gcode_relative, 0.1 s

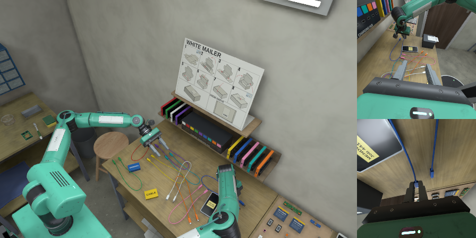R 724 -325 50, -5 -46 -89, 99 -11 0, 11. L 608 91 238, 0 -88 -47, -100 0 -1, 51. Base. Camera 72 -541 1256, 52 50 -69, 69 -73 -1

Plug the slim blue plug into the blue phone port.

T1 G91 G1 X-7.8 Y1.9 Z10.6 A0.5 B-0.6 C0.5 S0.0
